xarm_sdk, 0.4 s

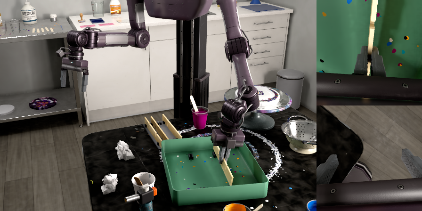R 471 -285 236, 26 0 -97, 0 -100 0, 110. L 437 407 55, 5 -12 -99, -61 78 -13, 5. Base. Camera 1566 825 819, -78 -48 -41, -52 86 -2
right.set_servo_cartesian([470.6, -284.8, 235.7, -179.9, -15.1, 0.0])
right.set_gripper_position(850)
left.set_servo_cartesian([436.5, 406.6, 55.3, -172.7, -1.8, -142.4])
left.set_gripper_position(38)
base.move(0.0, 0.0, 0.0)

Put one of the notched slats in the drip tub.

right.set_servo_cartesian([470.5, -284.7, 235.7, -179.9, -15.1, -0.1])
left.set_servo_cartesian([437.1, 408.4, 46.5, -172.8, -1.8, -142.4])
left.set_gripper_position(0)
base.move(-0.1, -0.2, 0.0)
